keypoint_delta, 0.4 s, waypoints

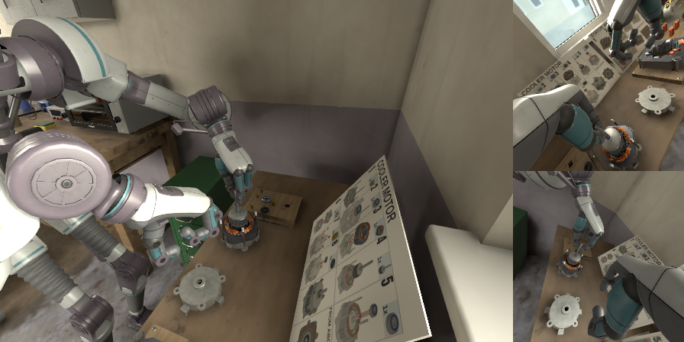R -137 340 304, 0 100 0, 79 0 62, 21, tips 24 29 134, 25 87 136, 8 54 93. L -70 378 517, 0 100 -1, -69 1 72, 0, tips 20 -45 153, 25 -70 155, 9 -55 79. Base. Camera 535, -2 51 86, 100 4 0

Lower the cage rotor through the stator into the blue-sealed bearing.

R499500500498499498505499503t500499500i500500499m500500500 L496508503502500495502499495t507477492i504524490m500500500 B500500500
